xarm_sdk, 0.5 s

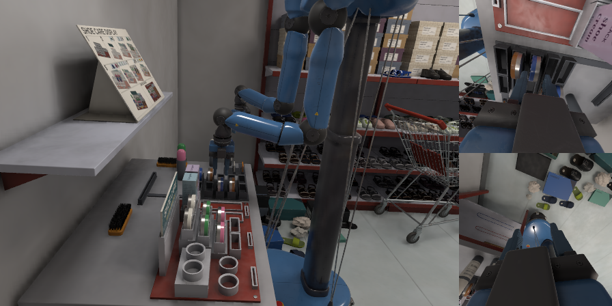R 294 -484 926, 1 0 -100, -79 -62 -1, 59. L 384 128 931, 0 -8 -100, 100 0 0, 34. Base. Camera 381 1239 1421, -2 -94 -35, -100 0 5
right.set_servo_cartesian([294.5, -484.0, 926.5, -179.4, -0.2, -52.0])
right.set_gripper_position(538)
left.set_servo_cartesian([383.8, 128.2, 930.7, -179.9, 4.7, 90.1])
left.set_gripper_position(304)
base.move(0.0, 0.0, 0.0)

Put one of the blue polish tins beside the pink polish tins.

right.set_servo_cartesian([294.5, -483.9, 926.5, -179.4, -0.2, -52.0])
left.set_servo_cartesian([382.8, 119.5, 915.5, -180.0, 5.1, 90.1])
base.move(0.1, 0.0, 0.0)
